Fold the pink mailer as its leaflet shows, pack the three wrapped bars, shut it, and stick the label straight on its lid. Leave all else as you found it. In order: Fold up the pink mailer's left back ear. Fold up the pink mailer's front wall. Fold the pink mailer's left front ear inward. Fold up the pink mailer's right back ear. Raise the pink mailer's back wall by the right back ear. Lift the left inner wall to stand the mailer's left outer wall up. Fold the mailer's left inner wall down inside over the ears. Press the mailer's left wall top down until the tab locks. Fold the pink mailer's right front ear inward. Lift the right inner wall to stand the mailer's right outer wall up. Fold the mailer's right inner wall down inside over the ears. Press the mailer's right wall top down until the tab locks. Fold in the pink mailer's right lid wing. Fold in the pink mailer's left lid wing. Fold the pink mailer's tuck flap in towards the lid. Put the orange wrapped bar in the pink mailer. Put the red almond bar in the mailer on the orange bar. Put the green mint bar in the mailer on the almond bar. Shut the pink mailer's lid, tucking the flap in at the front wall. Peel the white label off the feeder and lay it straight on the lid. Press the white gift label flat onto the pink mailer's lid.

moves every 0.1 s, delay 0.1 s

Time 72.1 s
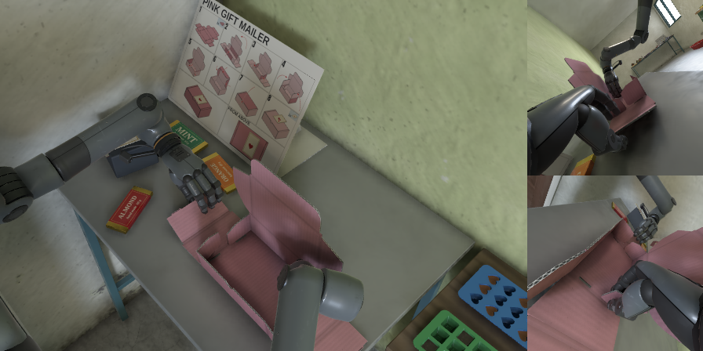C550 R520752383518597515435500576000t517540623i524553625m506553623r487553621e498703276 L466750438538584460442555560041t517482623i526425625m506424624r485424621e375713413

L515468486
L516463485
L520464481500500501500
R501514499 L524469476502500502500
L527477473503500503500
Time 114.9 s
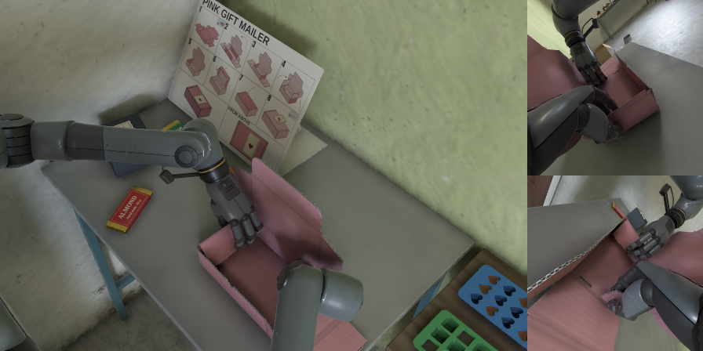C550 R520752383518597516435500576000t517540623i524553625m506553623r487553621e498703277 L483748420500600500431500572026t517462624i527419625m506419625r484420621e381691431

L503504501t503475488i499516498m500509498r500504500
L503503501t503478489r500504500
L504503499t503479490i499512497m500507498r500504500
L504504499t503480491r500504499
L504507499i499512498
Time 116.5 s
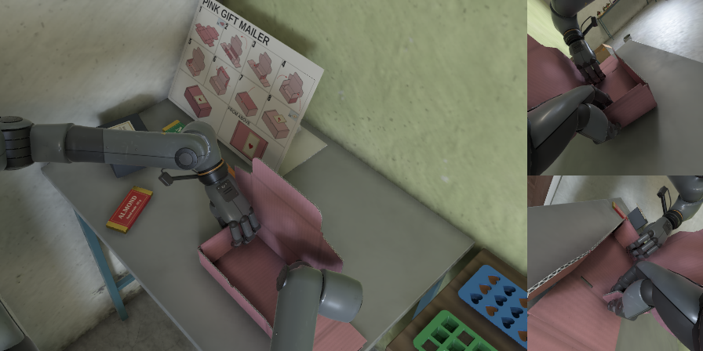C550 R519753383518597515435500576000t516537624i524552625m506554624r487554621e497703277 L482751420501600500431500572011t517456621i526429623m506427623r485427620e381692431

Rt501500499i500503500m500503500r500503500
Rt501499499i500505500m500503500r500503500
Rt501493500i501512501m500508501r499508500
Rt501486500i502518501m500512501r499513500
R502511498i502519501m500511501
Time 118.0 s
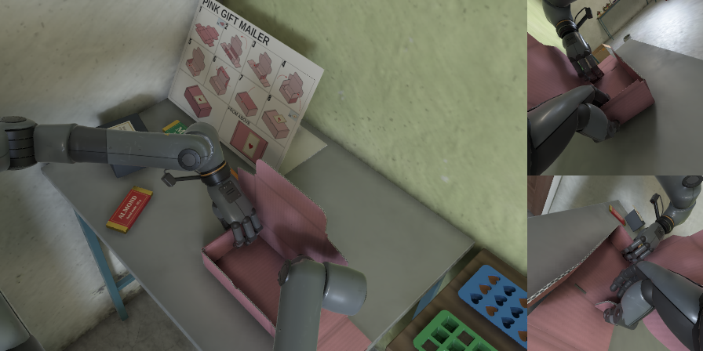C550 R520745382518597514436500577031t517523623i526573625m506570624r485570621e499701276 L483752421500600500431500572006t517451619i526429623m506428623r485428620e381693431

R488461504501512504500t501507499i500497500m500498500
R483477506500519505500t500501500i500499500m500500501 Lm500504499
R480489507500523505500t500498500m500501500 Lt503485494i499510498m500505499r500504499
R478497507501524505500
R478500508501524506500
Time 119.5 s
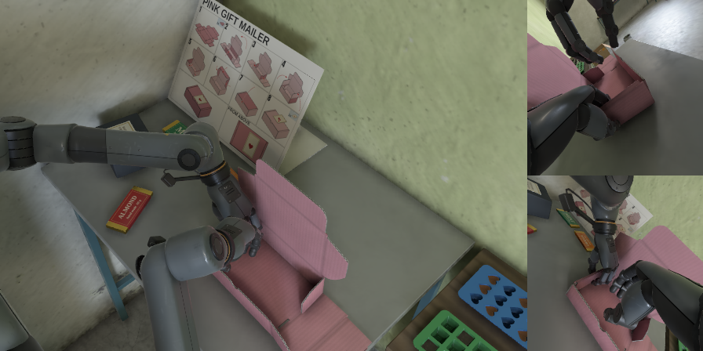C550 R481729395505600508552490585030t517524623i526570625m506570624r485570621e476721288 L483752420500600500431500572004t517451621i526430624m506429623r485429620e381693431

R460508524503519497500
R476514514502511498500
R491516505
hold
R502503500500500500500
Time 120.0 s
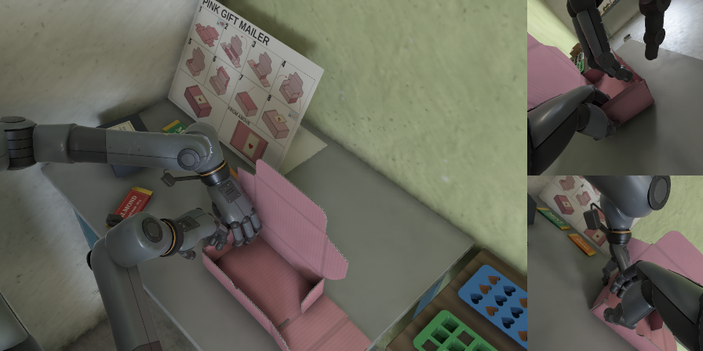C550 R469734401509599510566486574030t517524623i526570625m506570624r485570621e467724296 L483752421500600500431500572004t517450620i526430624m506429623r485429620e381693431

hold
hold
hold
hold
R500499500
R499498499
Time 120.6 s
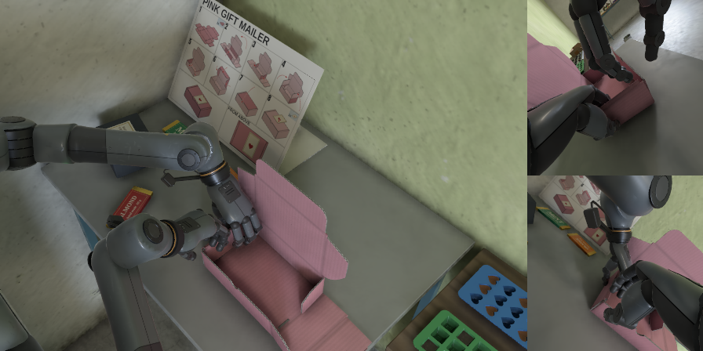C550 R469734401510599510566486573030t517524623i526570625m506570624r485570621e467724296 L483752421500600500431500572004t517450620i526430624m506429623r485429620e381693431

hold
Lt503487493
hold
hold
R505505501 L499508499t503486493i499511497m500506498
R509509501501500499500 L499509499
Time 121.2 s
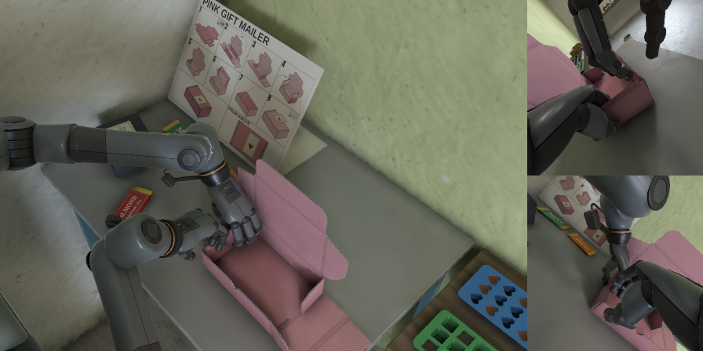C550 R469734401509599511566486574030t517524623i526570625m506570624r485570621e467724296 L483752421501600500431500572004t517451620i526431624m506429623r485429620e381693431

R508509501
R504507501
hold
hold
hold
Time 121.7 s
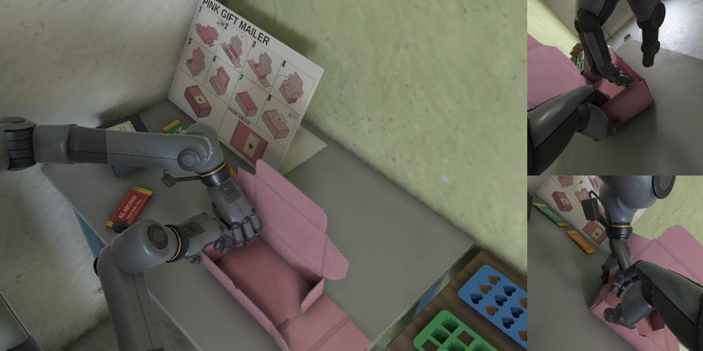C550 R471737401510599511566485573030t517524623i526570625m506570624r485570621e468724294 L483752420501600500431501572004t517451620i526431623m506430623r485429620e381693431

R501502500
R501505500
R501507500
R501509501
R501511501
R500514500
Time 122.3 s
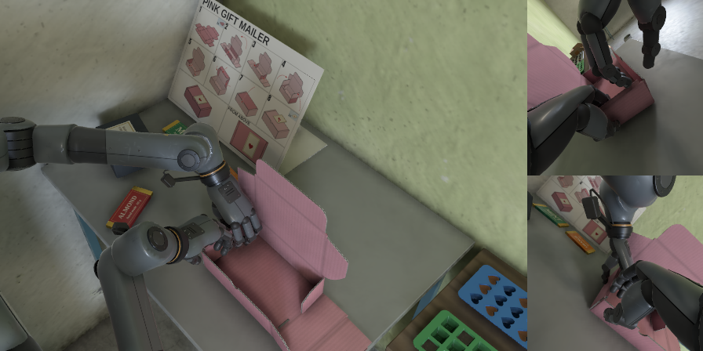C550 R471738402511599513566483573029t517524623i526569624m506570624r485570621e468724294 L483752420501600500431501572004t517451620i526431623m506430623r485429620e382693431

R500517500i500500501
R500518500
R500520500
R500521500
hold
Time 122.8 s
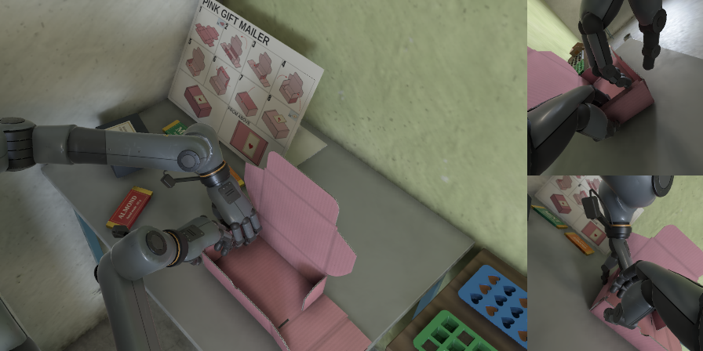C550 R471738402512598515566480572029t517524623i526569624m506570624r485570621e467724292 L483752420501600500430500572004t516451620i526431623m506430623r485429620e382693431

Ri500501502
hold
hold
R501510500
R501499499i500502501
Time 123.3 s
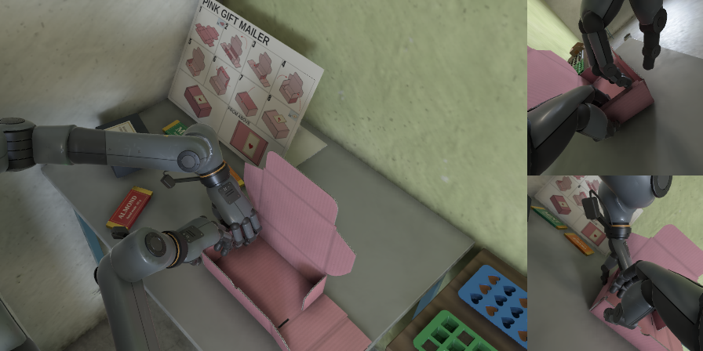C550 R471738401512598515566481573030t517524623i526570625m506570624r485570621e467724292 L483752420501600500430500572004t516451620i526431623m506430623r485429620e382693431

R501489501494499503500i500501501
R501480502494499503500
R501484501495499502500i500499499 L499506499t503486494
R500494500
hold
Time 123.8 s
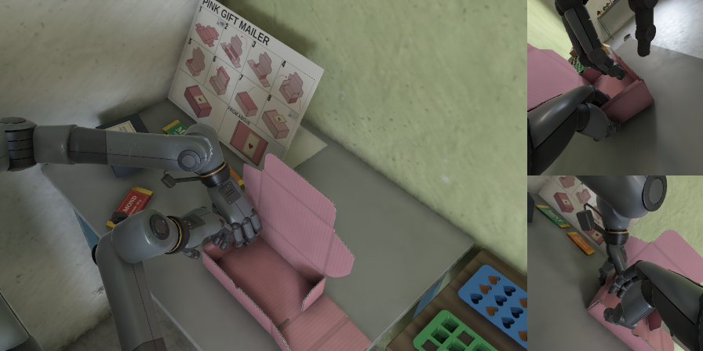C550 R471732401508599507566489575029t517524623i526569625m506570624r485570621e467724298 L483752420500600500431500572004t517451620i526431623m506430623r485429620e382693431

hold
R503495499502499500500
R504490496503498500500
R506492491500495501500
R507496488496492503500
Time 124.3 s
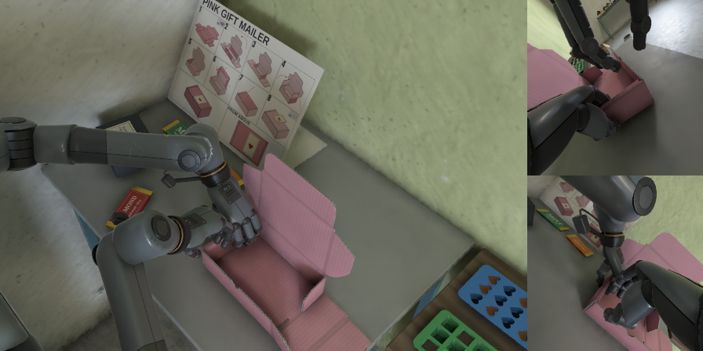C550 R472730400508599510564487576029t517524623i526569625m506570624r485570621e468723296 L483752420500600500431500572004t517451621i526431623m506430623r485429620e382693431

R508499486494491504500 L495506503
R508499486493491504500e511496492 L490505506
R507499487493491504500 L487505510500499501500
R507499487494491504500 L486505511
R507500487494491504500 L486505510
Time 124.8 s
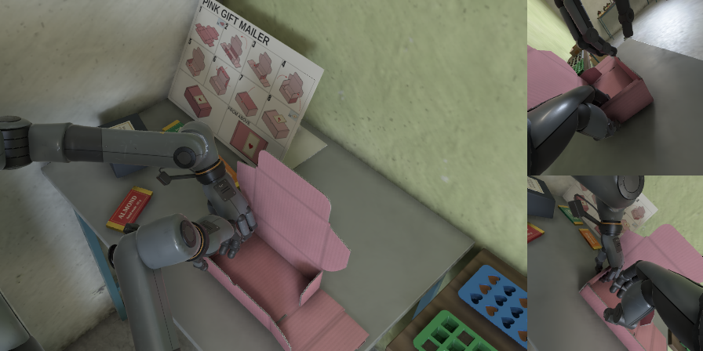C550 R476729391500600499549501587029t517524623i526569625m506570624r485570621e473722291 L479752423501600500430501572004t517451621i526431623m506430623r485430620e378692431

R507499487494491504500 L487505510
R506499490495493503500 L488505510500499502500
R504500494497496502500 L488505510
R502501498498498501500
L495505503
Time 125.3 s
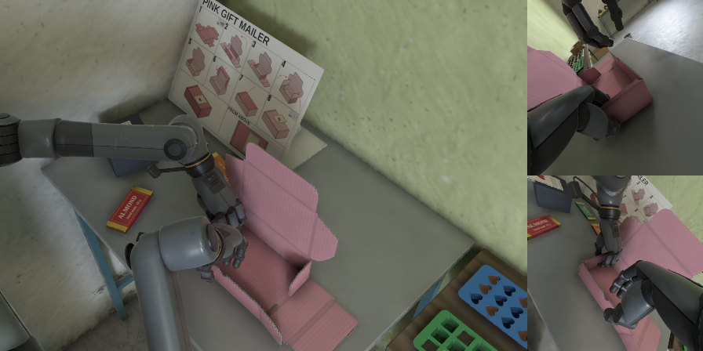C550 R478728386496600491539510591029t517524623i526569625m506570624r485570621e476721289 L474752427500600499429500571004t517451621i526430623m506430623r485430620e373692432

R500500500
hold
L500500500500500500500
R500501501
hold
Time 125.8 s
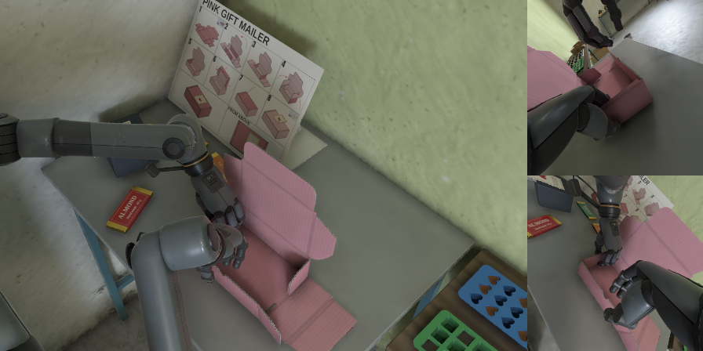C550 R478728386496599491539510591029t517524623i526569625m506570624r485570621e476721289 L474752427500600499429501571004t517451621i526430623m506430623r485430620e373692432

hold
Rt500501500i500498500m500499500r500498500 Lt502488495i499510498
Rt500504500i500495500m500495500r500495500 Lt501495498i500504499m500502499r500501500
Lt500501500i500499500m500499500r500499500
Rt500504500i500495500m500495500r500495500 Li500499500
Rt500503500i499495500m500495500r500495500 Lt500502500i500498500m500498500r500498500
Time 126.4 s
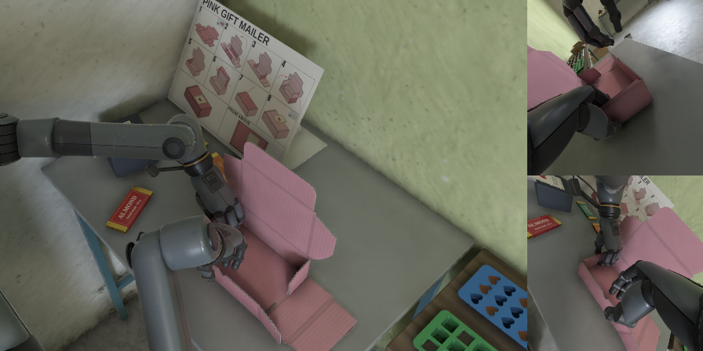C550 R478728386496599491539510591022t517527623i525565625m506565624r486565621e476721289 L474752427500600499429500571007t517452621i526429624m506429623r485429620e373692432

Rt500503500i500495500m500495500r500495500 Lt500502500i500498500m500498500r500497500
Rt500503500i499494500m500495500r500495500 Lt500505500i500496500m500495500r500495500
Rt500504500i499494500m500495500r500495500 Lt500515502i501494501m500495501r500497500
Rt500504500i499494500m500495500r500495500 Lt500519502i500496501r500499500
Rt500504500i499494500m500495500r500495500 L500500500t500517502i500499501m500500501r500502501
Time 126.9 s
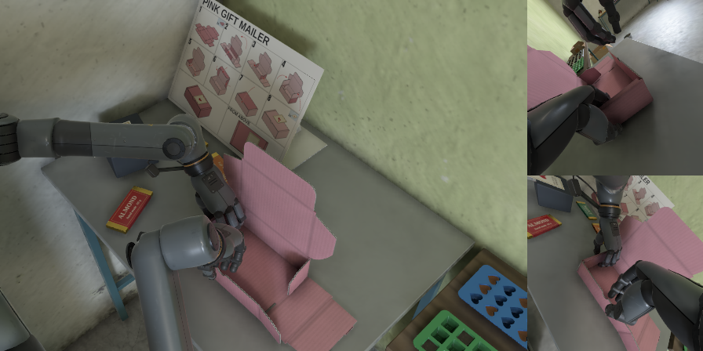C550 R478728386496599491539510591010t517531623i524557625m506558625r486558621e476721289 L474752427500600499429500571021t517462622i526423624m506424624r485425620e373692432

Rt500504500i500495499m500495500r500495500 Li500502500m500502501r500503501
Rt500504500m500495500r500496500 Li500503500m500503500r500504500
Rt500504500i500498500 Lt500502500i500504500m500504500r500504500
Rt500504500 Li500504500m500504500
Rt500504500 Lt500501500i500505500m500505500
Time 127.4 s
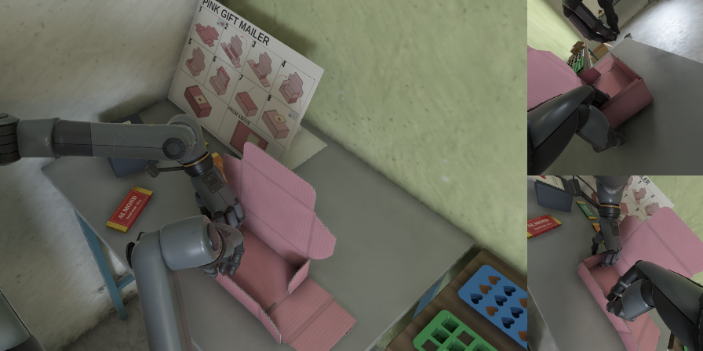C550 R478728386496599491539510591000t517537623i524552625m506551625r487552621e476721289 L474752427500600499429500571032t517475623i526426625m506427624r485429621e373692432

Rt500505500 Lm500503500
Rt500504498i500497498m500499499
Rt501513495i499492496m500496498
Rt501510496i499493497m500497498
Rt500503499i500498499m500499500
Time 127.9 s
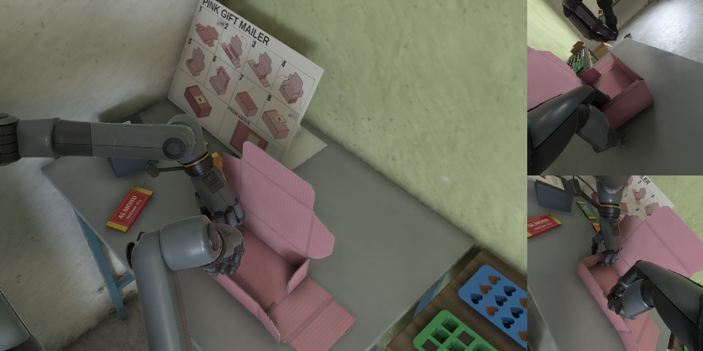C550 R478728386496599491539510591000t516540623i524552624m506550624r487552621e476721289 L474752427500600499429500571029t517476623i526430625m506430624r485430621e373692432

Rt501502500
hold
L500499500
R504501495499497500500 L499492500
R509502488499493500500 L499480501
R514503482499488501500 L500463501
R516504477499484501500 L501449499501499501500
R514505477500482501500 L503456495501490501500
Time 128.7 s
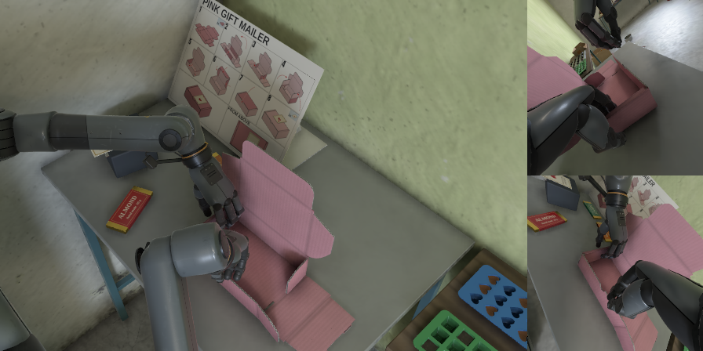C550 R482729382496599489530512595000t517541623i524552625m506550624r487552621e477720284 L474744428500600499429500571029t517476623i526430625m506430624r485430621e372689434

R509505480501481500500 L507473490500478501500
R507504482501480500500 L509489487500472501500
R506504483501480500500 L509497486500470501500
R506504484502481501500 L509501486500469500500
R506504483502481501500 L510501486500469500500
